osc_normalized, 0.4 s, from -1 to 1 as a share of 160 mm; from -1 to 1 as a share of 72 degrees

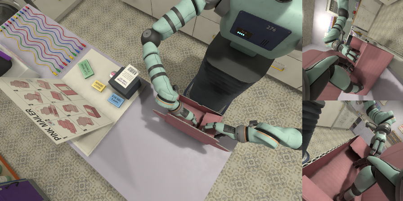R 510 -37 863, 1 3 -100, -10 100 3, 81, tips 14 -9 103, 18 89 104, 3 91 105. L 516 87 903, 40 -20 -89, -12 96 -27, 41, tips 13 -13 105, 18 -69 105, 3 -65 105. Base. Camera 698 -23 1591, -21 -26 -94, -61 79 -9

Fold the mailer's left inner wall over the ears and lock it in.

[0.000, 0.000, 0.000, 0.000, 0.000, 0.000, -0.76, 0.000, 0.000, 0.000, 0.000, 0.000, 0.000, -0.002, -0.007, 0.003, -0.002, 0.019, -0.070, 0.093, -0.008, 0.006, 0.08, 0.001, -0.027, 0.000, 0.000, 0.000, 0.000, -0.007, 0.000, 0.000, 0.000, 0.000, 0.000]
